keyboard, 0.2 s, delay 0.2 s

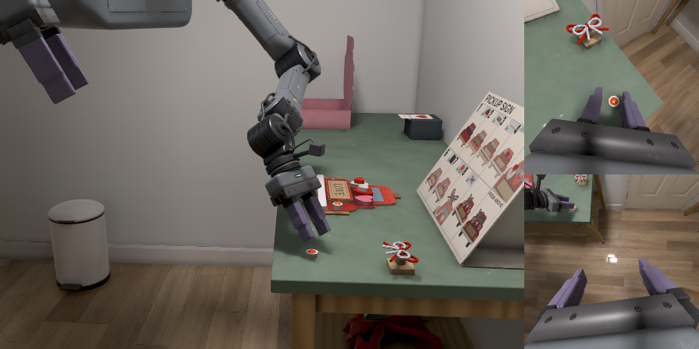R -249 95 686, 43 90 6, 16 -1 -99, 94. L 102 406 938, 42 78 -46, -74 0 -67, 34. Camera 456, 0 30 95, 100 0 0

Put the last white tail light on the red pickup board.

-
